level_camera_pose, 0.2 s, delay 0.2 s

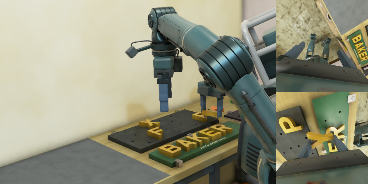R 268 533 1580, -2 100 -1, 65 1 -76, 70. L 57 310 1038, 0 100 0, 14 0 99, 110. Base. Camera 604, -1 26 96, 100 5 0
R567633645498600499565501424070 L514577510500600500514500599110 B500500500

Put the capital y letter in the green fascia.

R585636644498600499565501424055
